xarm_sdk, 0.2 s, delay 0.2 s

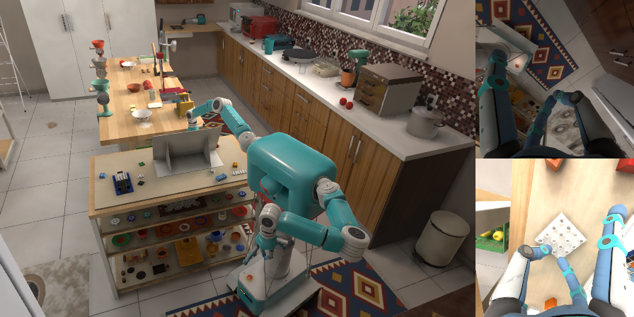R 81 -836 45, 1 0 -100, 72 69 1, 16, tips 0 -15 123, 92 0 112, 0 15 123, -93 0 111. L 422 273 198, 0 1 -100, 20 98 1, 0, tips 0 5 123, 87 0 116, 0 -5 122, -86 0 116. Base. Camera 1032 825 1202, -52 -64 -56, -79 61 4
right.set_servo_cartesian([81.1, -836.2, 44.7, 179.4, 0.3, 133.8])
right.set_gripper_position(108)
right.move_thumb(0.0, -14.6, 123.3)
right.move_index(92.2, 0.0, 112.0)
right.move_middle(0.0, 14.8, 123.0)
right.move_ring(-93.3, 0.0, 111.1)
left.set_servo_cartesian([421.9, 273.0, 198.2, 179.6, 0.0, 168.6])
left.set_gripper_position(0)
left.move_thumb(0.0, 5.4, 122.6)
left.move_index(86.6, 0.0, 115.7)
left.move_middle(0.0, -5.0, 122.0)
left.move_ring(-86.0, 0.0, 115.7)
base.move(0.0, 0.0, 0.0)

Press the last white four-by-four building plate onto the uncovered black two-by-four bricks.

right.set_servo_cartesian([78.1, -837.2, 28.5, 179.9, 0.6, 133.6])
right.set_gripper_position(109)
right.move_thumb(0.0, -14.8, 123.3)
right.move_index(95.9, 0.0, 108.3)
right.move_middle(0.0, 15.0, 123.1)
right.move_ring(-96.6, 0.0, 107.9)
left.set_servo_cartesian([421.8, 272.9, 198.2, 179.6, 0.0, 168.6])
left.move_thumb(0.0, 3.3, 120.8)
left.move_index(85.9, 0.0, 115.5)
left.move_middle(0.0, -1.2, 120.0)
left.move_ring(-85.5, 0.0, 116.1)
base.move(0.1, 0.0, 0.0)
